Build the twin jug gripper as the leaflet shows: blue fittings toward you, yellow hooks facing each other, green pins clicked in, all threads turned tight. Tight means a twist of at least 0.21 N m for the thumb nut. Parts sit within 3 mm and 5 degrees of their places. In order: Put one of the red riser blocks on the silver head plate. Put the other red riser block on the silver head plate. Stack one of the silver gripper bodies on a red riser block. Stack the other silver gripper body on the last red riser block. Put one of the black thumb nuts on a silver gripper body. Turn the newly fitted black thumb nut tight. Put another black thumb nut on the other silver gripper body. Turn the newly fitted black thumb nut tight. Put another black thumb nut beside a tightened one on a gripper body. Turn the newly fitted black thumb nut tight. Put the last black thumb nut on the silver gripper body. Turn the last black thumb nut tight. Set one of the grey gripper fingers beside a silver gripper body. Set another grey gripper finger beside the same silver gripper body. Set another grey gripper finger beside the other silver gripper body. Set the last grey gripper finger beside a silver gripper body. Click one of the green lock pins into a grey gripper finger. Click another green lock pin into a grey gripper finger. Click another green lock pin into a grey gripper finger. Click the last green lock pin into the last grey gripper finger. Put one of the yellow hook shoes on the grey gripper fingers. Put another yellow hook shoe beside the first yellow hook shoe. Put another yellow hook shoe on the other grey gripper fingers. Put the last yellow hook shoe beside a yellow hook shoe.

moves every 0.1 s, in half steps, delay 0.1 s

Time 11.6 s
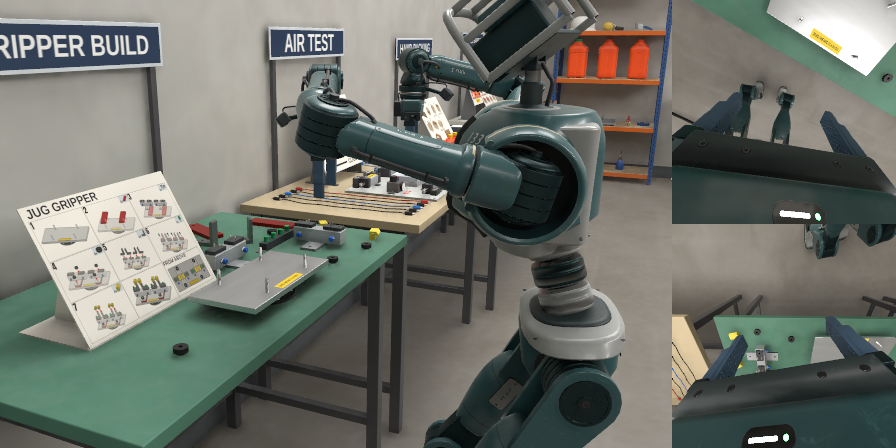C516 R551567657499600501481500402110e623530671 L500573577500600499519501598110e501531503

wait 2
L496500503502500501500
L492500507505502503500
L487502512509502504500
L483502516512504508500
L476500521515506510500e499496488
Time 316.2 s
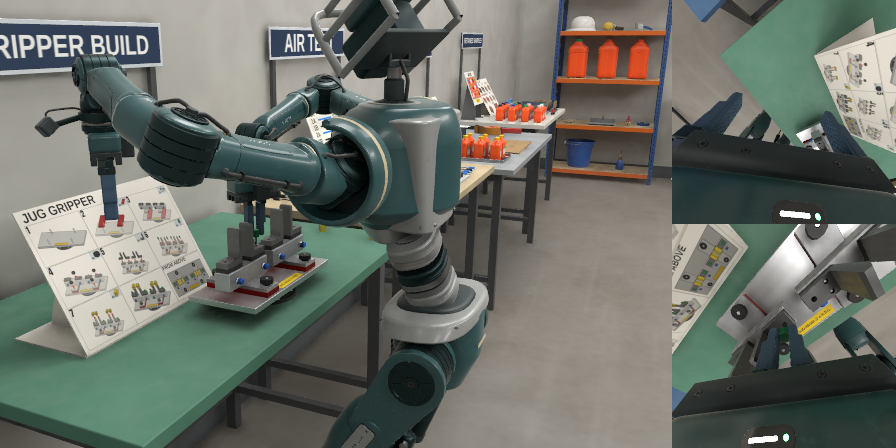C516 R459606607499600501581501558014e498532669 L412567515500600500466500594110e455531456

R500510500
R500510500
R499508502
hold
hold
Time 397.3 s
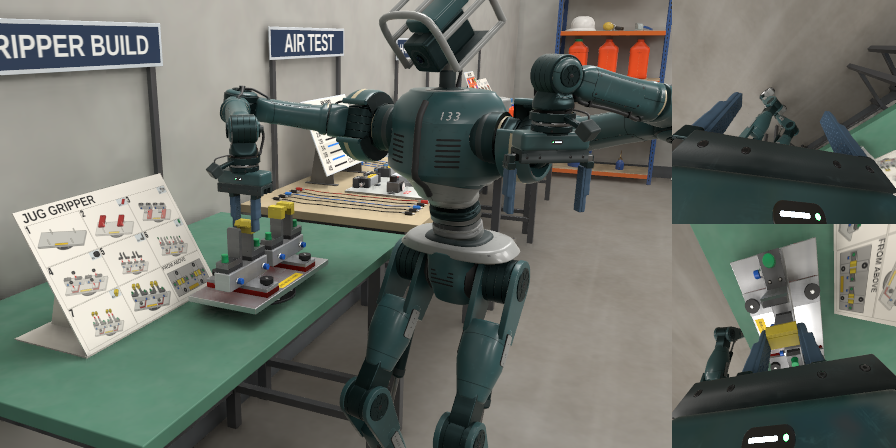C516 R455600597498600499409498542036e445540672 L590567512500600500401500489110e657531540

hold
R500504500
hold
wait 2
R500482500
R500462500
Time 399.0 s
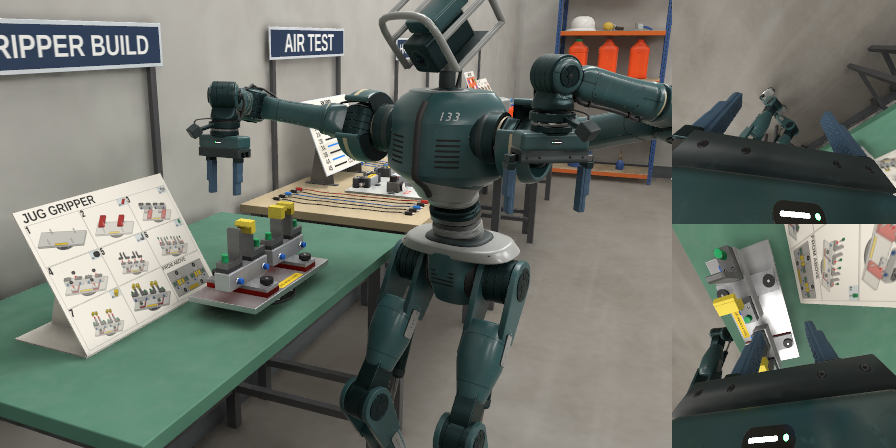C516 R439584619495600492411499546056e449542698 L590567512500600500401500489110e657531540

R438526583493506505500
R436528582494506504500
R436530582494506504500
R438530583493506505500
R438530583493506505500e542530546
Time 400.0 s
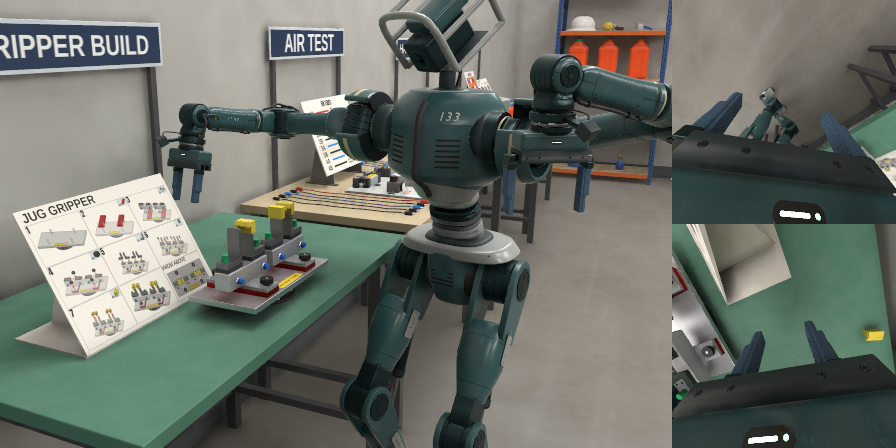C516 R406600664486597479417500555056e468558727 L590567512500600500401500489110e657531540

R439538581493506505500e510516507
R440538580493506505500
R438540579495506506500
R440544580495506506500
R442546576493506505500
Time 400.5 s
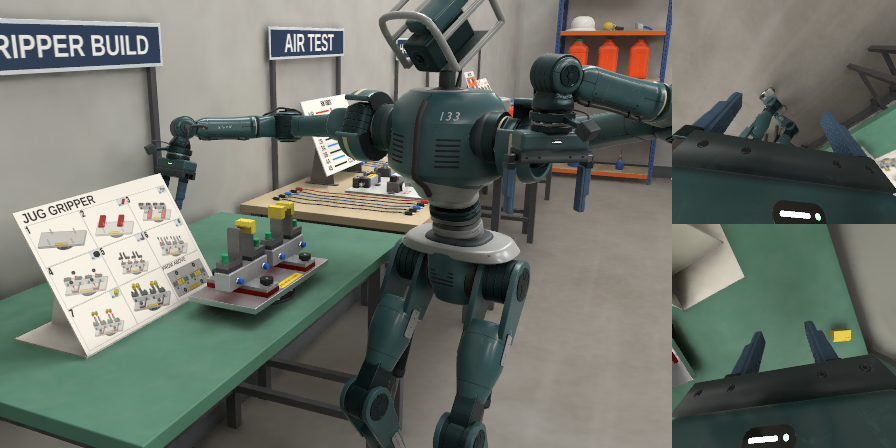C516 R390610687481595474419500559056e470560729 L590567512500600500401500489110e657531540

R444550571493506505500
R452550561496506504500
R459548551496504504500
R470542538498504504500
R478536527498504504500
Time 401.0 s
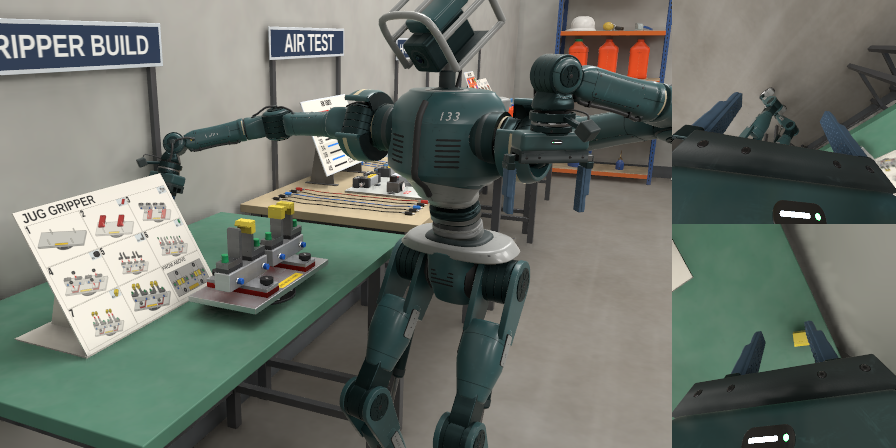C516 R377623705477592470422501563056e463557722 L590567512500600500401500489110e657531540

R488528514
R492518507
hold
R500504500
hold
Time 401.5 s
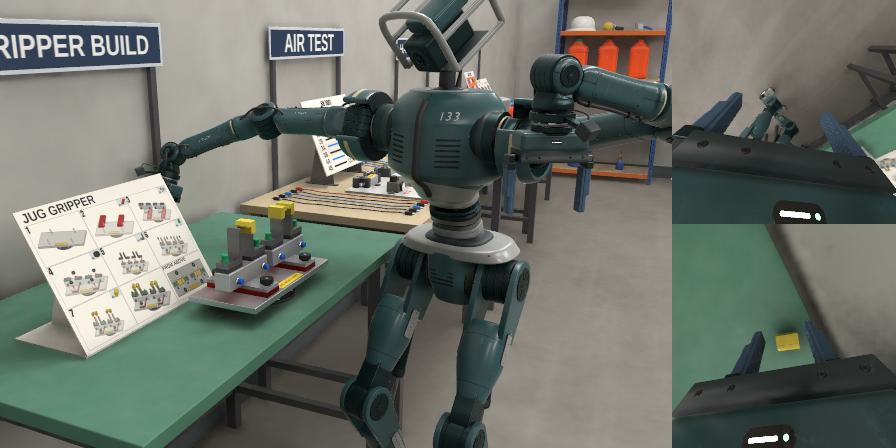C516 R374629709475592469423500564056e458554715 L590567512500600500401500489110e657531540

hold
hold
R502500501504502497500
R504500504510502494500
R505500507514504489500
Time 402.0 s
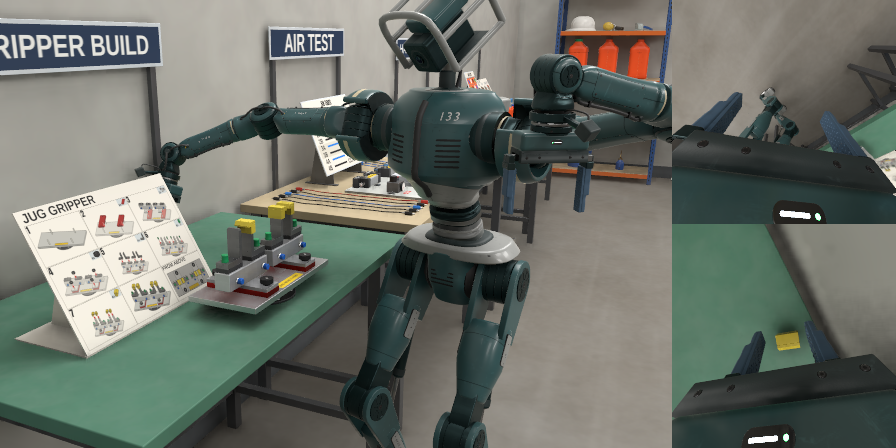C516 R374630709476593471423500564056e458554716 L590567512500600500401500489110e657531540

R505500507515504487500
R507500508513504488500e492500485
R507500508512504490500e495502488
R504502504508504493500e496502491
R502502501504502496500
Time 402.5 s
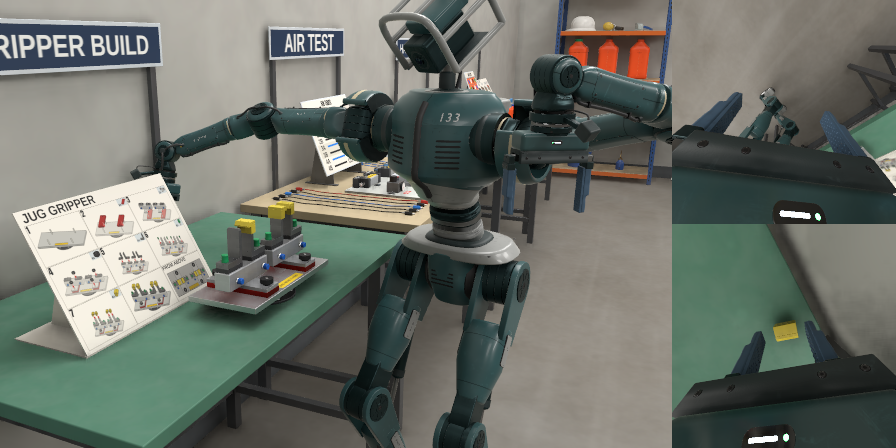C516 R376630711484597483426500567056e456554713 L590567512500600500401500489110e657532540

hold
hold
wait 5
R502502501
hold
hold
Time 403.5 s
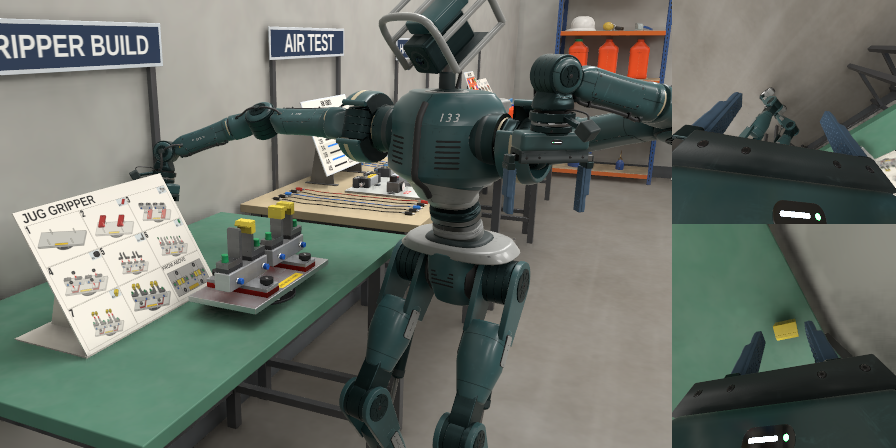C516 R376630711486598485426500568056e455554712 L590567512500600500401500489110e657532540

hold
R500512500
R499526502
R499534502
R497536501
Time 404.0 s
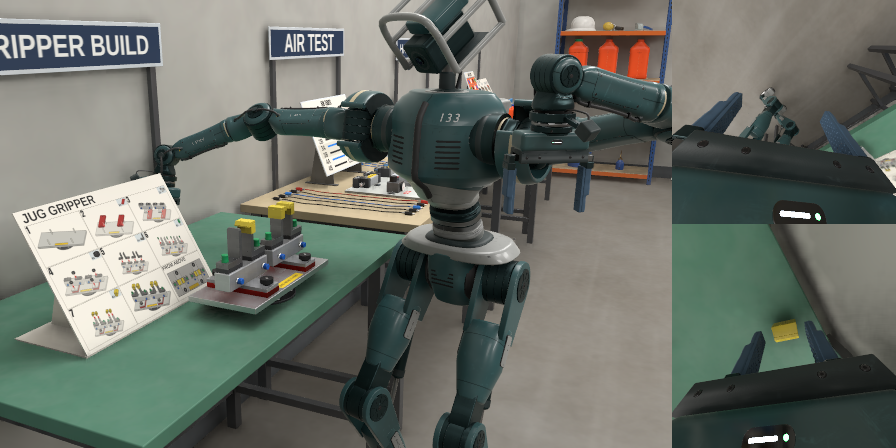C516 R376633711486598485426500568056e454554710 L590567512500600500401500489110e657532540

R499532502e494522481
R500526500e495520488
R500518500e501514494
R498510499
hold
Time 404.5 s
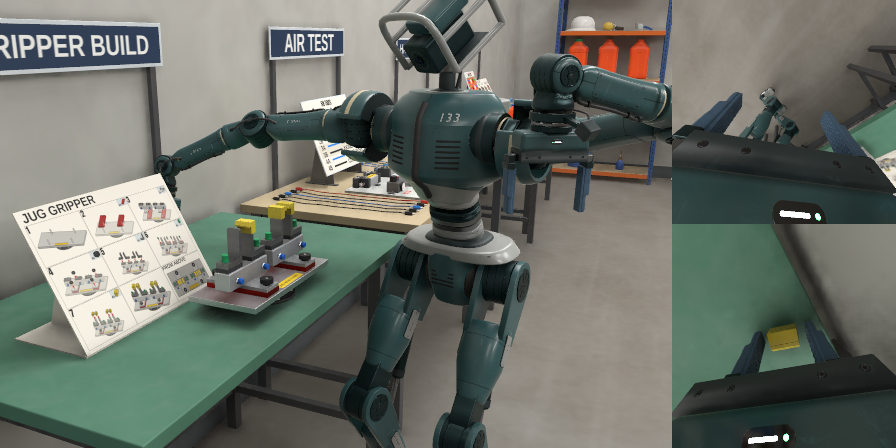C516 R376641711486598484426500567056e452559706 L590567512500600500401500489110e657532540

hold
R500500500
R500500500500500500460
R500500500500500500460
R500500500500500500460
R500500500500500500460
